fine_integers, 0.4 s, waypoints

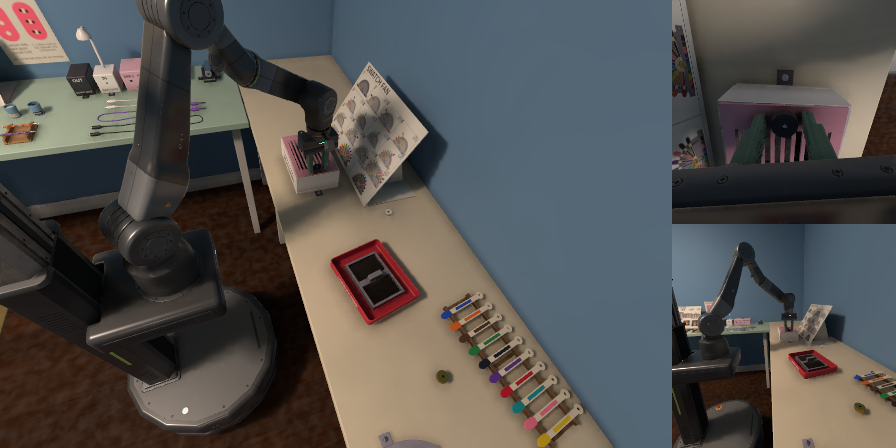R 530 184 95, 0 0 -100, -100 -9 0, 37. Base. Camera 265 -517 749, 28 56 -78, 93 -37 7
52995,18444,9549,23177,-21184,-36,3697,0,0,0

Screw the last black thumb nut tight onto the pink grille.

53004,18465,9529,28459,-13322,57,3697,0,22,-3
